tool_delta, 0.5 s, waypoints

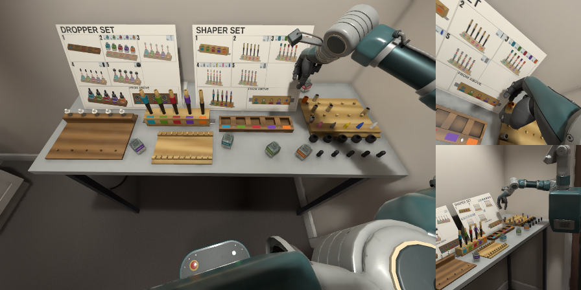R 271 366 502, -1 100 1, 14 0 99, 31, tips 15 24 124, 24 70 126, 6 70 125, -10 40 66, -22 39 60. Base. Camera 533, 0 83 55, 100 0 0

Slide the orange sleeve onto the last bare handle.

R417562569500500499501t500500500i500501500m500499500r500501499l500500500 B500500500
